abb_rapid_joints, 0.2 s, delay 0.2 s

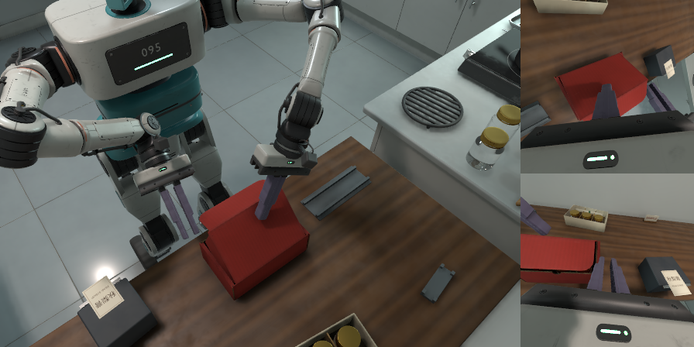R joints 109 19 -130 136 -148 92 135, 473 -128 138, 84 -10 -54, -11 -99 2, 15. L joints 106 27 -111 84 -58 54 34, 544 24 165, 9 -47 -88, -23 -87 44, 0. Torso joints 347. Base. Camera 942 -273 928, -50 37 -78, 60 80 0
T_ROB_R: MoveAbsJ [109.2,19.1,-130.2,135.7,-147.9,91.9,134.7], vmax, fine, tool0;
T_ROB_R: g_MoveTo 14.8;
T_ROB_L: MoveAbsJ [106.4,27.5,-111.0,84.0,-58.4,53.7,34.0], vmax, fine, tool0;
T_ROB_L: g_MoveTo 0.0;
Set_torso [347.5];
Set_base [0.0,0.0,0.0];

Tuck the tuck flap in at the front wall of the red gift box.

T_ROB_R: MoveAbsJ [115.1,18.9,-116.5,128.8,-117.5,88.8,123.5], vmax, fine, tool0;
T_ROB_R: g_MoveTo 8.0;
T_ROB_L: MoveAbsJ [106.0,28.2,-111.9,86.5,-59.6,51.9,35.2], vmax, fine, tool0;
Set_base [0.2,-0.1,0.0];
